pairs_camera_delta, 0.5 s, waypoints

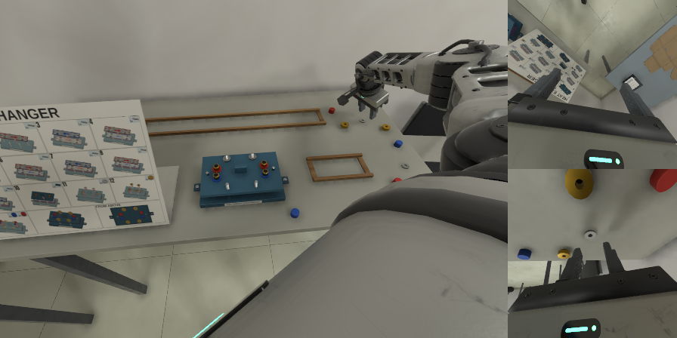R 407 -206 750, 41 36 83, -47 -70 54, 40. L -516 -21 -14, 0 61 79, -81 47 -36, 110. Base. Head -36 52. Camera 1328, 0 -61 -79

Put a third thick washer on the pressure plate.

R: position x=+0 y=+16 z=+21 rotation rx=-0.1 ry=+0.3 rz=+0.4 | base forward=+0 left=+0 turn_left=+0.0
